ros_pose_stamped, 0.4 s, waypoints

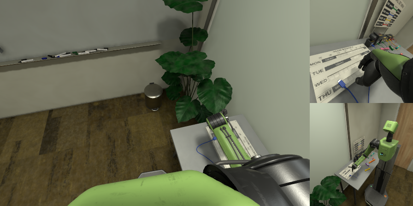R 274 -417 126, 16 -14 -98, -79 -61 -5, 30, tips 15 24 124, 24 69 125, 6 69 125, -10 40 66. Base. Head -9 57. Camera 120 -11 845, 53 -8 -84, -15 -99 0
pose: {position: {x: 0.2739, y: -0.4166, z: 0.1260}, orientation: {x: 0.890, y: -0.443, z: 0.103, w: 0.025}}
gripper: {position: 0.0295}
thumb: {thumb_x: 0.0149, thumb_y: 0.0245, thumb_z: 0.1244}
index: {index_x: 0.0237, index_y: 0.0687, index_z: 0.1249}
middle: {middle_x: 0.0065, middle_y: 0.0693, middle_z: 0.1251}
ring: {ring_x: -0.0098, ring_y: 0.0400, ring_z: 0.0659}
base: {forward: 0.0000, left: 0.0000, turn_left: 0.000}
head: {pan: -0.150, tilt: 1.000}

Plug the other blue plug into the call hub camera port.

pose: {position: {x: 0.2403, y: -0.3977, z: 0.0953}, orientation: {x: 0.847, y: -0.522, z: 0.091, w: 0.042}}
gripper: {position: 0.0296}
thumb: {thumb_x: 0.0151, thumb_y: 0.0244, thumb_z: 0.1244}
index: {index_x: 0.0237, index_y: 0.0688, index_z: 0.1248}
ring: {ring_x: -0.0098, ring_y: 0.0408, ring_z: 0.0657}
base: {forward: 0.0002, left: 0.0000, turn_left: 0.000}
head: {pan: -0.148, tilt: 1.000}
